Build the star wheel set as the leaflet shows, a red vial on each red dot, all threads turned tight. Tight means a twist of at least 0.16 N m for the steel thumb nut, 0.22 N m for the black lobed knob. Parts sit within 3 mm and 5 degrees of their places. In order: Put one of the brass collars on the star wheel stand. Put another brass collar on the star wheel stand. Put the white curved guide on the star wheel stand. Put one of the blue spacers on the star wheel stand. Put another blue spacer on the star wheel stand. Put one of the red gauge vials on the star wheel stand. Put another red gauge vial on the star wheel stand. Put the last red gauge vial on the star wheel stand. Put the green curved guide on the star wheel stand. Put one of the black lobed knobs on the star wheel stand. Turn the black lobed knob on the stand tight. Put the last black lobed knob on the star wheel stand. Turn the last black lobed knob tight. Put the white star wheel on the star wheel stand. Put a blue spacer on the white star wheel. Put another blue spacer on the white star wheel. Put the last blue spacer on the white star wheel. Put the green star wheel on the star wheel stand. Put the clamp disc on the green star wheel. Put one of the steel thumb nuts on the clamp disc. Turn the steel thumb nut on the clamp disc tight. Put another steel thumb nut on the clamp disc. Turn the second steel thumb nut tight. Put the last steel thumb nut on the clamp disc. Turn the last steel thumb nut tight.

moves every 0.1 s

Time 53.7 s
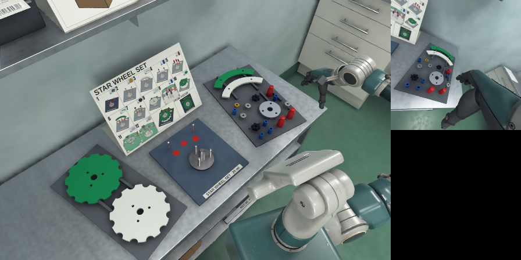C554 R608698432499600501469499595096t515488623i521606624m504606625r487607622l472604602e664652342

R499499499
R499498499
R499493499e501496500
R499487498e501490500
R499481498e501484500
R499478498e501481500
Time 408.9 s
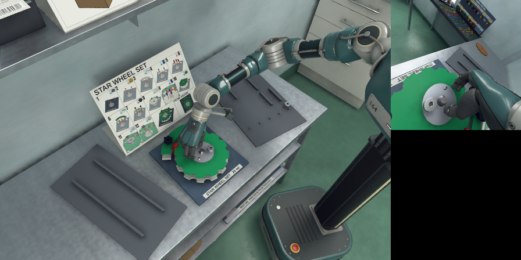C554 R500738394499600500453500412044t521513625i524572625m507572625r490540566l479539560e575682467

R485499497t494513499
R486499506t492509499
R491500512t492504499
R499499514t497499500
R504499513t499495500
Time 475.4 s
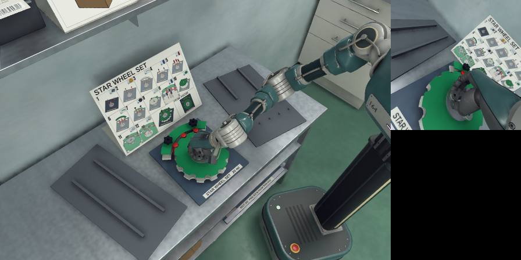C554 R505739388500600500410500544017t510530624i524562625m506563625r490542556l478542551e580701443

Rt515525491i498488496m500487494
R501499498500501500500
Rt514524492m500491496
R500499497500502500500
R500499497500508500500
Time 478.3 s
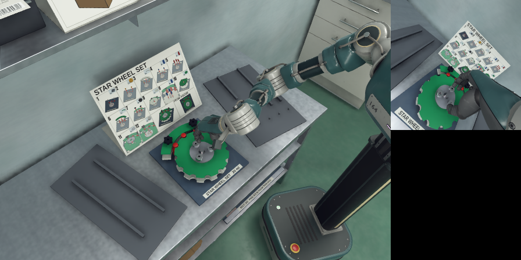C554 R512713387500600500419500558043t515518625i524576626m506576626r490540566l478539559e572695442

R522490500e470448536
R520496503e481462525
R517500500e491479513
R511501498e496490506
R505500499
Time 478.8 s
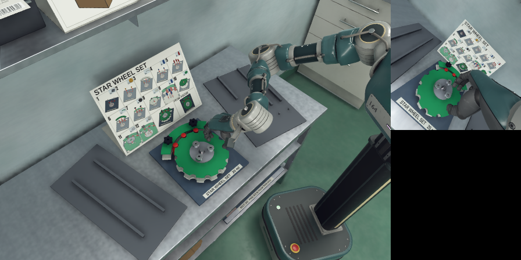C554 R520712388500600501419499558043t515518625i524576626m506576626r490540566l478539559e563679453

R502500499500500499500
hold
hold
hold
hold
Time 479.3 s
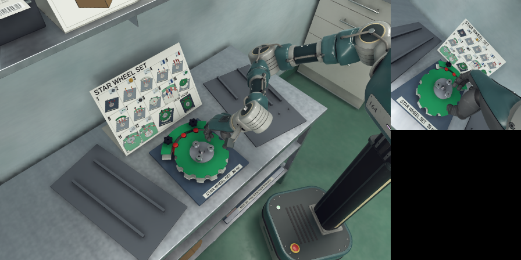C554 R520712388501600501419500559043t515518625i524576626m506576626r490540566l478539559e563679453

hold
hold
hold
hold
hold
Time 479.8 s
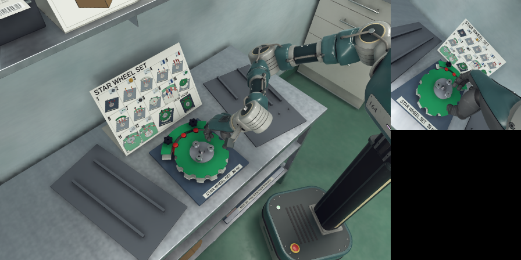C554 R520712388501600501419500558043t515518625i524576626m506576626r490540566l478539559e563679452

done
